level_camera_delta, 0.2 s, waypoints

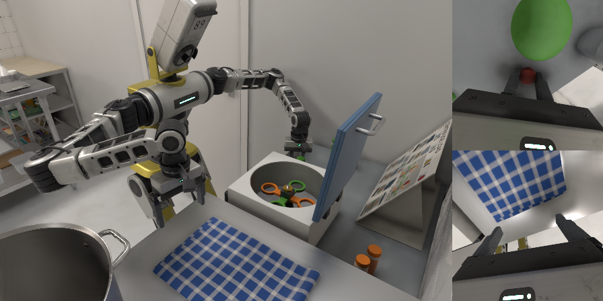R -126 497 556, 0 100 0, -75 0 -66, 110. L 281 700 1062, 0 100 0, -99 0 16, 31. Base. Camera 714, -1 51 86, 100 3 0

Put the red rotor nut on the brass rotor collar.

L499491499500499500469 B500500500
